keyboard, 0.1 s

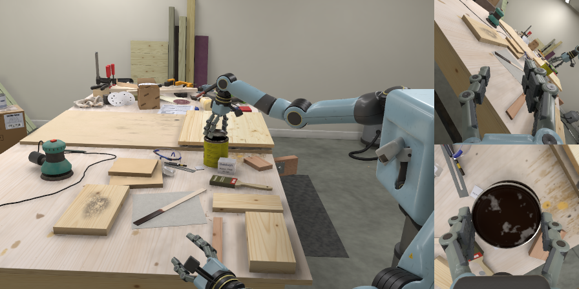R 13 513 1608, -16 98 12, 62 0 79, 92. L -54 529 764, -56 2 83, 63 -65 44, 50. Camera 660, 1 33 94, 100 -3 0

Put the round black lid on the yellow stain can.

R> d1 f5 w1 x6
